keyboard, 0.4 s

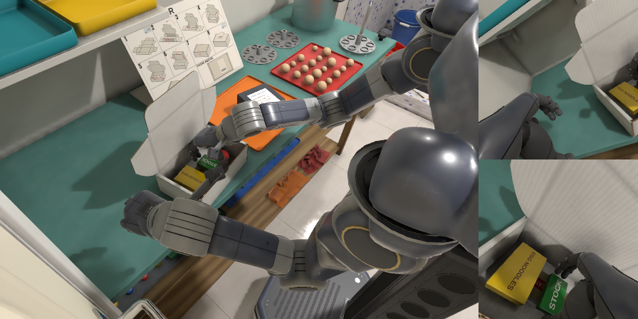R -75 676 563, 0 100 0, -85 0 53, 69, tips 15 4 124, 24 87 125, 6 88 125, -10 41 58, -22 41 53. L -156 572 317, -4 98 20, 84 14 -52, 62, tips 15 -8 124, 24 -85 125, 7 -85 125, -10 -41 66, -21 -39 59. Base. Camera 1544, 1 76 65, 100 -2 0

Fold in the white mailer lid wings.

R> r18 w1 thumb 0 1 0 ring 0 0 5 little 0 -1 4 L> x1
